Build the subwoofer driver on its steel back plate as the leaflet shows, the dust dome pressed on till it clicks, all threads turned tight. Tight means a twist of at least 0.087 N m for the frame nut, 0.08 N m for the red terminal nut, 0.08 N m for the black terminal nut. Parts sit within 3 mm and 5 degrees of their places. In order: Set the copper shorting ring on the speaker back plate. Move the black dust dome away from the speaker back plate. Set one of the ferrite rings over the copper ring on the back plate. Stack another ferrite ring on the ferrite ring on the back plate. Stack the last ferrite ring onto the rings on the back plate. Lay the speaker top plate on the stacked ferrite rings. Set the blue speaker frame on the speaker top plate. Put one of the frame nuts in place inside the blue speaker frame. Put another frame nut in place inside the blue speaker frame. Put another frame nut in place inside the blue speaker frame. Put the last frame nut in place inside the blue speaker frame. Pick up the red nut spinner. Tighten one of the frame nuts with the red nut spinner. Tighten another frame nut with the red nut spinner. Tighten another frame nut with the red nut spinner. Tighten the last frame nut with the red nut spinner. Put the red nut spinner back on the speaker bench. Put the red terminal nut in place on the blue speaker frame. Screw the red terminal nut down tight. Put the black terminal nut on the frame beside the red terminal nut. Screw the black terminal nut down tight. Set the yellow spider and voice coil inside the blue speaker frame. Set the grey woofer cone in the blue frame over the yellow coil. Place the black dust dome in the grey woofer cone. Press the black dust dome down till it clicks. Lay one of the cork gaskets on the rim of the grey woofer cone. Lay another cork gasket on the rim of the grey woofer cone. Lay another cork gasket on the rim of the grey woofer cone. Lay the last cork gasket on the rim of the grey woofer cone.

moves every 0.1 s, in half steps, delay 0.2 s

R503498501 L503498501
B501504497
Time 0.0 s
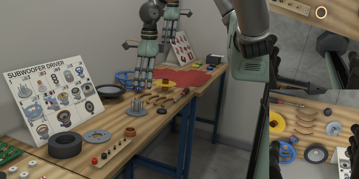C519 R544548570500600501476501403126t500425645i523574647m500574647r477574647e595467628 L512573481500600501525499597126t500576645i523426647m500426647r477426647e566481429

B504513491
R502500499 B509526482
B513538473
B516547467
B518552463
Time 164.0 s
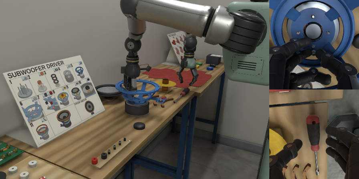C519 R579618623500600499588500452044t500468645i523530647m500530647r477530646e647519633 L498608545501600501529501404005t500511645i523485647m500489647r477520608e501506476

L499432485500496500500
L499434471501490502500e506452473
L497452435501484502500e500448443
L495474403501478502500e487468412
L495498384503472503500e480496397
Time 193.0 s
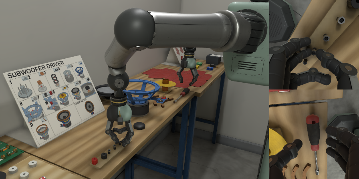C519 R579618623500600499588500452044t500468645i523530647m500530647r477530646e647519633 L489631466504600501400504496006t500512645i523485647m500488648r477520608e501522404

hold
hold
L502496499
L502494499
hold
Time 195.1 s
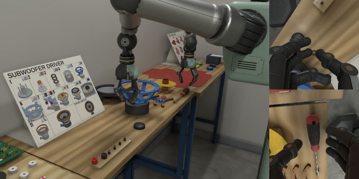C519 R579618623500600499588500452044t500468645i523530647m500530647r477530646e647518633 L495598505502600501401502484005t500512644i523485647m500489647r477520608e496499436

L519472614503490501500e511488608
L517480614503490501500
L517488613503490501500e528492613
L519502612501492502500e537494616
L519516606501494502500e539508609
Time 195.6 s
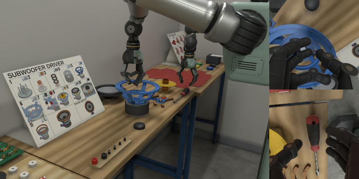C519 R579618623500600499588500452044t500468645i523530647m500530647r477530646e647519633 L500592537501600501403502474005t500512644i523485647m500489647r477520608e501495466

L514540578502496499500
L506560544503496501500
L503570514503498501500e497556528
L500570500e492554515
L501562496e492548509
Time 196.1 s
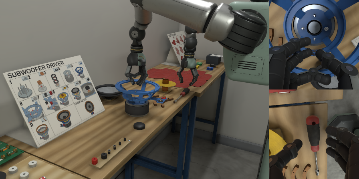C519 R579618623500600499588500452044t500468645i523530647m500530647r477530646e647518633 L503604556501600501405501470005t500512644i523485647m500489647r477520608e506503485

L503550497e497536509
L503528497
L501508497
hold
hold
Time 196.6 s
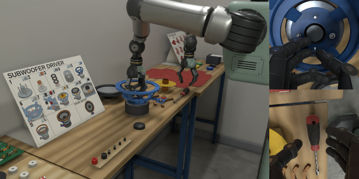C519 R579618623500600499588500452044t500468645i523530647m500530647r477530646e647518633 L503615556500600502404501470005t500512644i523485647m500489647r477520608e505511487

hold
hold
L499496496
hold
L501498496
hold
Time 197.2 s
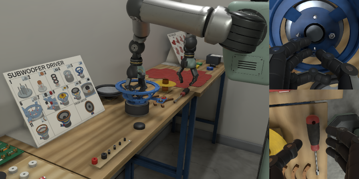C519 R579618623500600499588500452044t500468645i523530647m500530647r477530646e647518633 L503615556500600502405501470005t500512644i523485647m500489647r477520608e505511487

hold
L502504499
L502508499
L502506499
L501504497
hold
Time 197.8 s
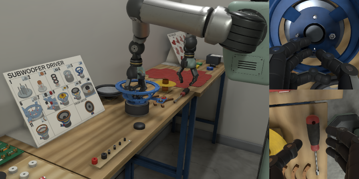C519 R579618623500600499588500452044t500468645i523530647m500530647r477530646e647518633 L503617556500600502405501470005t500512644i523485647m500489647r477520608e505512487

hold
hold
L501498496
L501496496
L501498496
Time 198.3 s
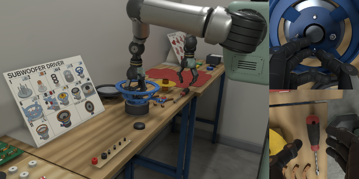C519 R579618623500600499588500452044t500468645i523530647m500530647r477530646e647518633 L503617556500600502405501470005t500512644i523485647m500489647r477520608e505512487

hold
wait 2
Lt500508500m500493499
Lt500513499
hold
Lt500507500m500493500
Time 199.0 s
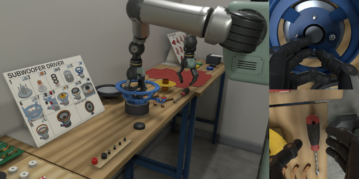C519 R579618623500600499588500452044t500468645i523530647m500530647r477530646e647518633 L503617555500600502405501470009t500514644i523485647m500487646r477520608e505512487

Lt500499501m500498501
Lt500494502
hold
Lm500501500
hold
